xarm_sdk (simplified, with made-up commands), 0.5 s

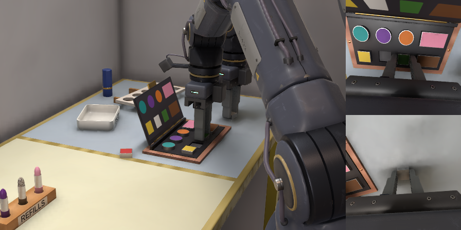R 442 -352 817, 0 0 -100, -9 -100 0, 24. L 429 -179 823, 0 0 -100, 14 -99 0, 27. Camera -68 796 1259, 48 -81 -34, -86 -51 2
right.set_servo_cartesian([442.3, -352.2, 817.4, -179.8, -0.2, -5.0])
right.set_gripper_position(188)
left.set_servo_cartesian([429.3, -178.8, 822.8, -179.8, 0.0, 8.0])
left.set_gripper_position(211)

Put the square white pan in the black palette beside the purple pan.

right.set_servo_cartesian([439.8, -322.7, 844.1, -179.8, -0.1, -3.1])
right.set_gripper_position(158)
left.set_servo_cartesian([424.9, -148.5, 860.7, -179.8, -0.1, 7.9])
left.set_gripper_position(520)
